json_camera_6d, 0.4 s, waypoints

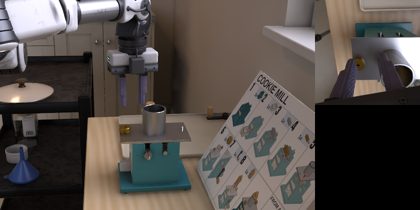R -60 -12 1032, -2 93 36, 94 -10 32, 35. Base. Camera 554, 2 -94 -35
{"arm": {"position": [-0.060, -0.012, 1.032], "rotation": [-0.333, -0.343, 0.878, 0.943, -0.100, 0.319], "gripper": 0.035}, "base": [0.000, 0.000, 0.000]}

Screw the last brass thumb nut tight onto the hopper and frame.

{"arm": {"position": [0.063, -0.012, 1.131], "rotation": [-0.233, -0.357, 0.905, 0.972, -0.062, 0.226], "gripper": 0.035}, "base": [0.000, 0.000, 0.000]}
